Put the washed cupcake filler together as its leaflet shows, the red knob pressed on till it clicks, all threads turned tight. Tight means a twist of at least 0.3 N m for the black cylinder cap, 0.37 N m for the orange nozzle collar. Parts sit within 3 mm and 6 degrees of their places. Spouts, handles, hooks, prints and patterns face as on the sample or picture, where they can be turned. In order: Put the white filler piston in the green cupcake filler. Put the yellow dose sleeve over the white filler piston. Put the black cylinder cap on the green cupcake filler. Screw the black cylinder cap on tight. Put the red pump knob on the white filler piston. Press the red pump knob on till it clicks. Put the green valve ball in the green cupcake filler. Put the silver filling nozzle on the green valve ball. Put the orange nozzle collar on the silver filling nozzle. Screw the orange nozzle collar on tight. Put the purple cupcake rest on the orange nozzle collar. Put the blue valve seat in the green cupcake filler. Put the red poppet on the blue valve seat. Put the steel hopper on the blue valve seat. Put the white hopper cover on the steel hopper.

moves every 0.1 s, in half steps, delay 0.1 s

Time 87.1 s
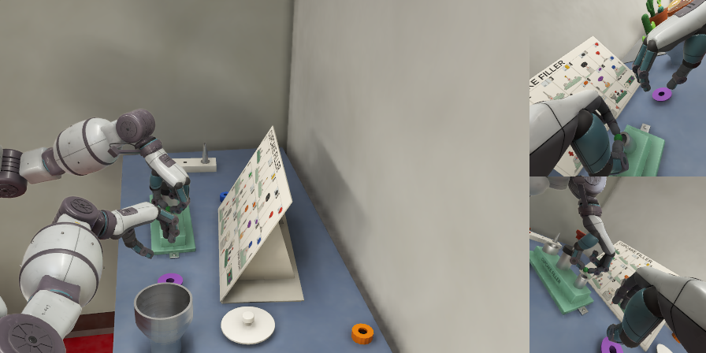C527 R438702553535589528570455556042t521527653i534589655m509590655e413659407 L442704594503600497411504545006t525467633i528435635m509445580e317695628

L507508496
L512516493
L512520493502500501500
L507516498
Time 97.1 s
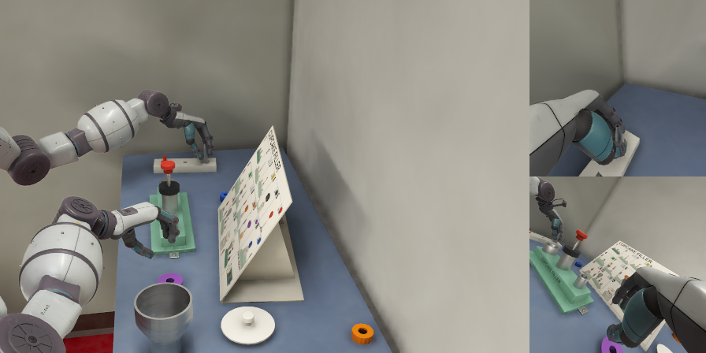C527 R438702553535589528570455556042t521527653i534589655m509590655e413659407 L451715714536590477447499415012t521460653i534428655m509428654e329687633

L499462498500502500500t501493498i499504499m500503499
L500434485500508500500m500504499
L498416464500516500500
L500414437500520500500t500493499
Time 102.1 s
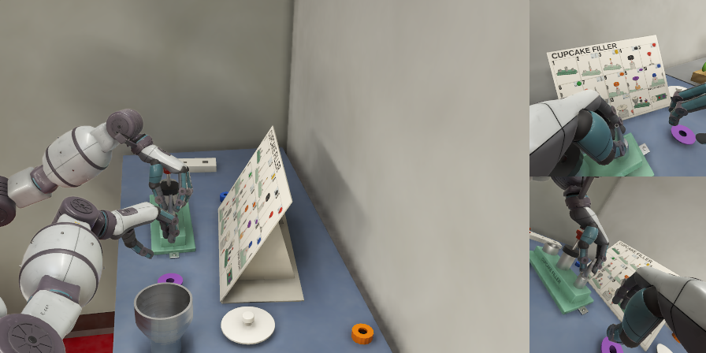C527 R438702553535589528570455556042t521527653i534589655m509590655e413659407 L441699595506592461401502489014t521461653i534427655m509428655e314708608

Lt500505500i499494500m500495500
Lt500508500i499490500m500490500
Lt500510500i500489500m500488500
Lt500506500
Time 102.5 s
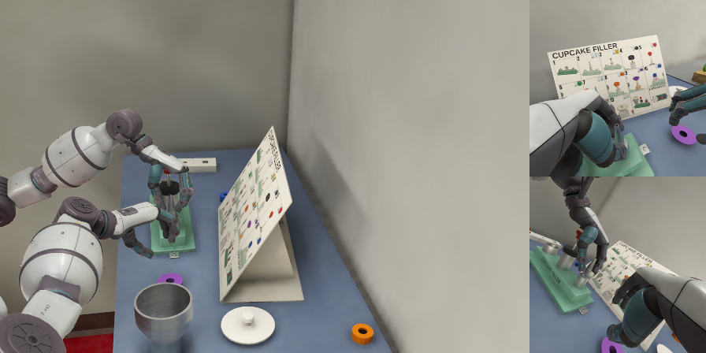C527 R438702553535589528570455556042t521527653i534589655m509590655e413659407 L441699595506592461401502489034t521470653i533416655m509417655e314708608

Lt500502500
hold
R502496499500502500500t500499500 L500496500
R512476495501506502500t500496500i500504500m500504500 L500476500
R524452491501512504500t500492500i500507500m500507500e516476503 L500452500
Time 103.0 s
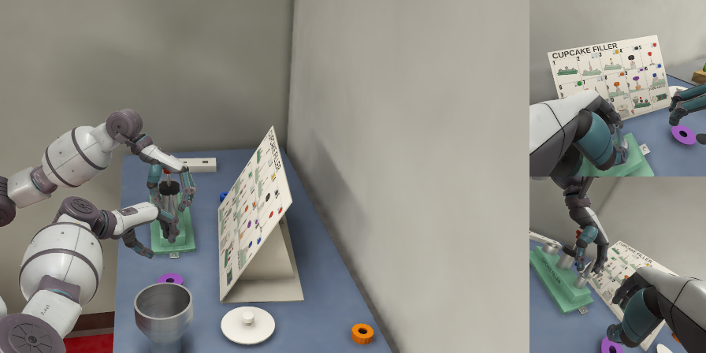C527 R439702553536589528570455555042t521527653i534589655m509590655e414659407 L441699595506592461401502489037t521471653i534414655m509414655e314707608

R548432479500518506500t500490500i500510500m500510500e523460499 L500422500502500499500
R569428467499522510500t500492500e523452492 L498408501503502497500
R585432455499524510500e520450483 L495398509507506492500
R591436448499524510500 L489400522510510486500
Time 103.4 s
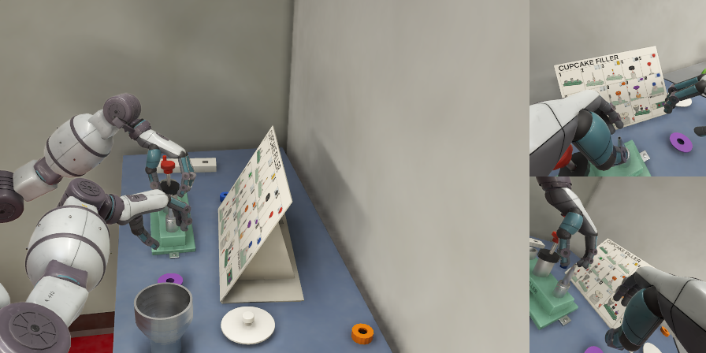C527 R449689548534591524579459545062t521517653i534599655m509600655e418650406 L441683595508592462401505490037t521471653i534414655m509414655e322703613

R592442446499524510500 L480412546513512483500
R592448444499524510500 L469434568514512481500e484478547
R595452443499526510500 L463464587512512483500e459488540
R597458442499526510500 L461492595512510483500e440496534
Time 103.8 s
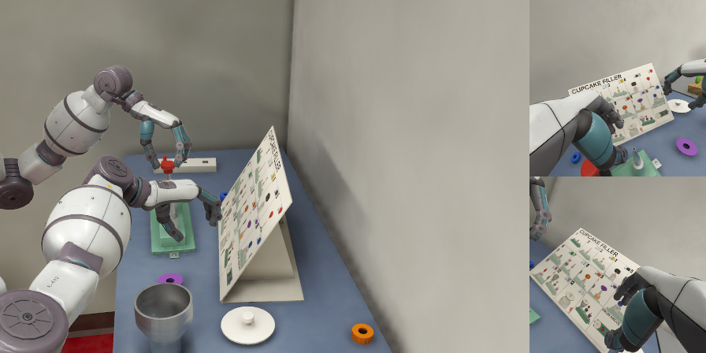C527 R470677535530594517589466530064t521516653i534600655m509600655e420642402 L436667608518594471402518500037t521471653i534414655m509414655e319698622

R600458440500524508500 L462514599512510483500e426500530
R600466439499524510500 L460530597513510483500e421504520
R600470439499526510500 L463538593513512483500e421506512
R602474439500526508500 L464544591514510481500e424506504
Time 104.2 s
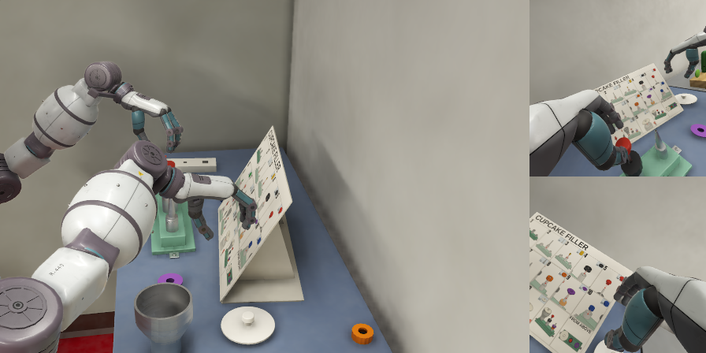C527 R490670523525596512595473514064t521516653i534600655m509600655e421635400 L428671627527594478405530510037t521471653i534414655m509414655e304699627

R603482442500524508500 L464552590512510481500e427510499
R605488442500524508500 L464556585513510483500e433510494
R609492445499526510500 L467558582513510483500e444506491
R609500450497526510500 L470556577513510485500e453506490
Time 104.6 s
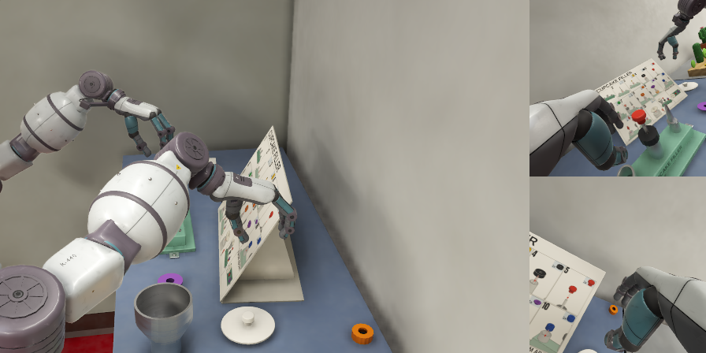C527 R508667512521597509598479500064t521516653i534600655m509600655e424632402 L422680643536592483410539518037t521471653i534414655m509414655e291700626

R612512455498524508500 L476552559510508486500
R612524461500524508500e527496550 L483542541507506490500
R612534467500524508500e529498563 L492524520
R609544477500526508500e531502576
